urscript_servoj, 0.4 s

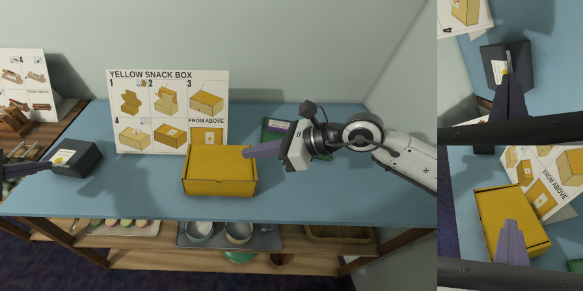R joints 53 49 -61 109 -96 47 -20, 509 -57 163, 31 72 -62, 92 -40 0, 0. L joints 101 98 -127 96 -73 18 -115, 488 544 97, 74 -11 -66, -65 8 -75, 0. Torso joints 389. Base. Head 3 46. Camera 150 4 559, 70 4 -72, 5 -100 0
servoj([0.9325, 0.8624, -1.0573, 1.8940, -1.6734, 0.8247, -0.3538]) # right
rq_move(255) # right
servoj([1.7635, 1.7078, -2.2078, 1.6769, -1.2792, 0.3057, -2.0130]) # left
rq_move(254) # left
set_torso([0.389])
set_base([0.000, 0.000, 0.0000])
set_head([0.0517, 0.8007])

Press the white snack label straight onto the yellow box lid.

servoj([0.9347, 0.8667, -1.0491, 1.8638, -1.6211, 0.8413, -0.4191]) # right
servoj([1.7528, 1.7098, -2.1832, 1.6837, -1.3295, 0.3243, -1.9654]) # left
rq_move(255) # left
set_base([0.000, 0.000, 0.0004])
set_head([0.0506, 0.8004])
